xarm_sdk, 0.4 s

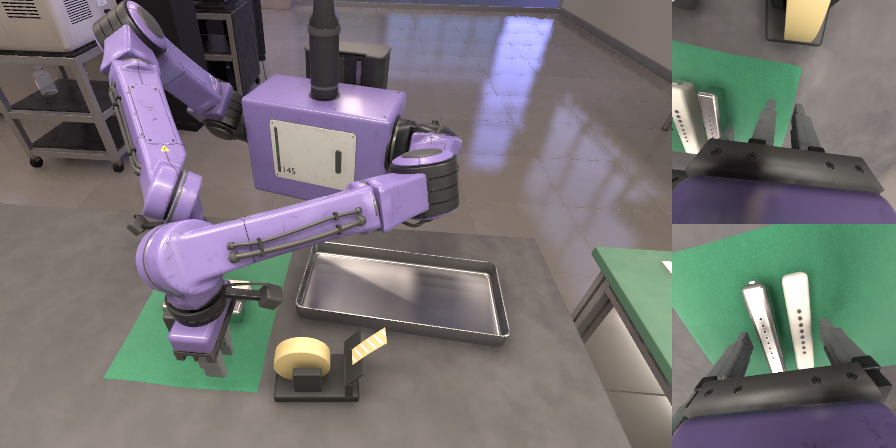R 482 -64 40, -1 0 -100, -97 -24 1, 94. L 594 39 59, 0 0 -100, 97 25 0, 24. Base. Camera 817 289 566, -72 -24 -65, -33 94 1
right.set_servo_cartesian([482.4, -64.3, 40.3, 179.7, 0.1, -76.1])
right.set_gripper_position(850)
left.set_servo_cartesian([593.9, 38.8, 58.8, -179.8, 0.0, 104.5])
left.set_gripper_position(221)
base.move(0.0, 0.0, 0.0)

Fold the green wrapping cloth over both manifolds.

right.set_servo_cartesian([482.6, -64.0, 22.0, 179.8, 0.2, -76.2])
left.set_servo_cartesian([593.9, 39.1, 59.0, -179.8, -0.1, 104.5])
base.move(0.1, 0.0, 0.0)
